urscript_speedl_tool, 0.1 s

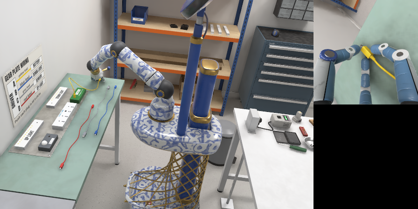R -332 1026 1860, 5 73 68, -6 68 -73, 24, tips 0 -21 146, 18 9 146, -17 9 146. Base. Camera 1895, 5 55 84, 100 -9 0

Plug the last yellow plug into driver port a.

speedl(in_tool([0.000, 0.008, 0.004, 0.00, 0.00, 0.00]), a=5)
rq_move(226)
set_thumb([0.000, 0.000, 0.000])
set_index([0.000, 0.000, 0.000])
set_middle([0.000, 0.000, 0.000])
set_base([0.000, 0.000, 0.00])
